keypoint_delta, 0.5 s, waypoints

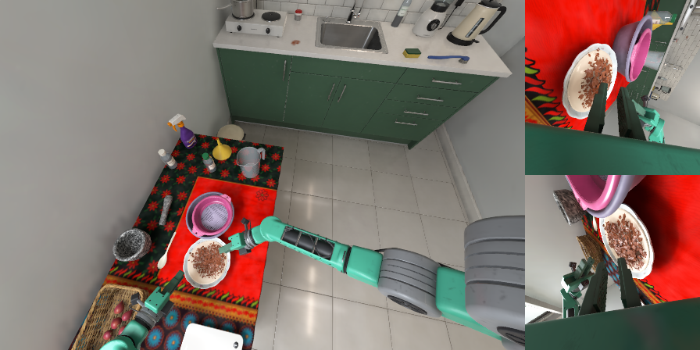R -164 769 63, -81 52 -26, 51 85 10, 18. L -303 762 -13, 33 52 79, 31 -85 43, 18. Base. Camera 874, 0 88 47, 100 0 0

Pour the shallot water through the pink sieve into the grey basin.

R501512531542549469550539487 L477521485536547446524537438 B500500500
